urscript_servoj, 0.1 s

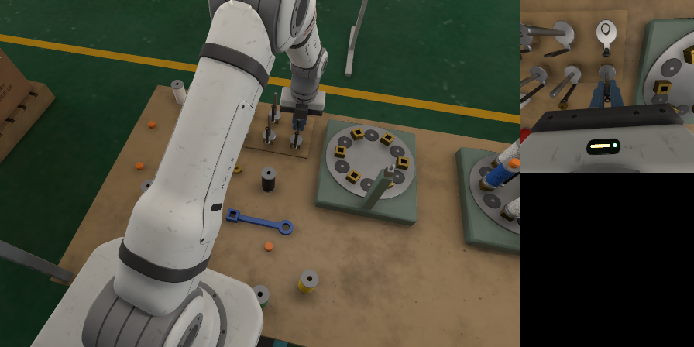R joints 4 51 92 0 37 -16, 644 -43 905, 0 0 -100, 21 -98 0, 9. Torso joints 611. Base. Camera 71 -148 1605, 47 19 -86, 36 -93 -1
servoj([0.0731, 0.8924, 1.6083, 0.0006, 0.6449, -0.2816])
rq_move(234)
set_torso([0.611])
set_base([0.000, 0.000, 0.0000])

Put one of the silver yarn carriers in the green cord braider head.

servoj([0.0731, 0.8714, 1.6135, 0.0008, 0.6601, -0.2818])
rq_move(255)
set_base([0.000, 0.000, 0.0001])
